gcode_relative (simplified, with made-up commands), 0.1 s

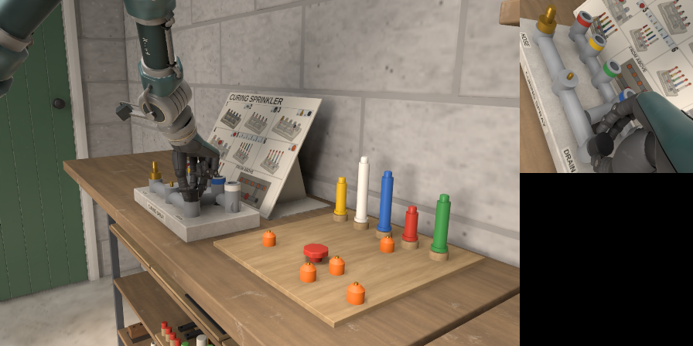R 284 -516 85, 0 0 -100, 79 -61 0, 21, tips 15 29 124, 23 65 125, 6 65 125, -10 40 60, -21 40 55. Base. Camera -563 -398 322, 93 -29 -23, -30 -95 0

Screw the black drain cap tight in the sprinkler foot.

G91 G1 X0.1 Y0.3 Z-0.2 A-0.1 B0.0 C-10.4 S6.5
